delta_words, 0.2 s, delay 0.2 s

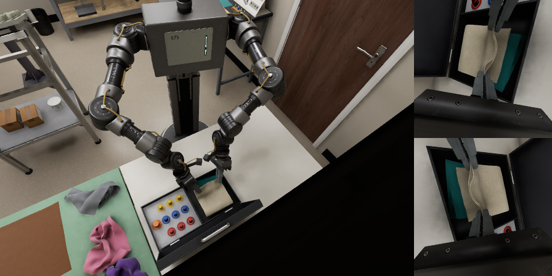R 2 932 326, 51 81 -29, 41 -53 -75, 3. L 99 932 380, -3 81 -59, -42 53 74, 3. Base. Camera 1835, 4 84 55, 100 -5 0

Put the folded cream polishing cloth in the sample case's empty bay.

R left 1 down 5 away 2 tipright 1 close 3 L left 1 down 6 away 2 tipright 1 close 3 B500500500
